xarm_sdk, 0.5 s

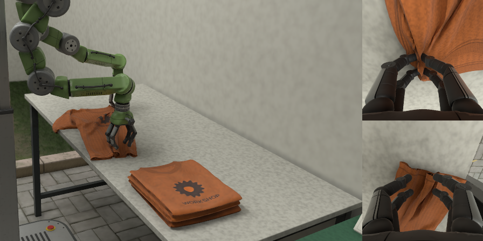R 325 -278 58, 0 0 -100, -100 -8 0, 43, tips 19 -29 147, 18 29 146, -18 29 147, -18 -29 147. L 554 253 18, 1 0 -100, -92 40 -1, 1, tips 18 1 146, 18 -16 146, -18 -10 148, -18 6 148. Base. Camera -411 -1777 775, 53 78 -34, 84 -54 8
right.set_servo_cartesian([324.6, -278.0, 57.6, 179.8, 0.2, -85.7])
right.set_gripper_position(287)
right.move_thumb(18.6, -29.2, 146.7)
right.move_index(18.4, 29.3, 146.3)
right.move_middle(-18.4, 29.4, 146.6)
right.move_ring(-18.4, -29.1, 146.5)
left.set_servo_cartesian([554.2, 252.6, 17.7, -179.7, 0.2, -113.8])
left.set_gripper_position(7)
left.move_thumb(18.5, 0.6, 146.4)
left.move_index(18.4, -16.4, 145.9)
left.move_middle(-18.4, -9.8, 148.1)
left.move_ring(-18.4, 6.5, 147.9)
base.move(0.0, 0.0, 0.0)

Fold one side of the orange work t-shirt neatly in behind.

right.set_servo_cartesian([336.5, -278.1, 56.9, 181.5, 0.4, -88.7])
right.move_thumb(18.6, -29.4, 146.7)
right.move_index(18.4, 29.4, 146.2)
right.move_middle(-18.4, 29.6, 146.3)
right.move_ring(-18.4, -29.5, 146.3)
left.set_servo_cartesian([553.0, 252.6, 14.4, -179.9, 0.0, -113.8])
left.set_gripper_position(0)
left.move_thumb(18.4, -24.4, 129.7)
left.move_index(18.4, 20.3, 125.1)
left.move_middle(-18.4, 29.6, 121.3)
left.move_ring(-18.4, -32.2, 120.4)
base.move(-0.1, 0.2, 0.0)
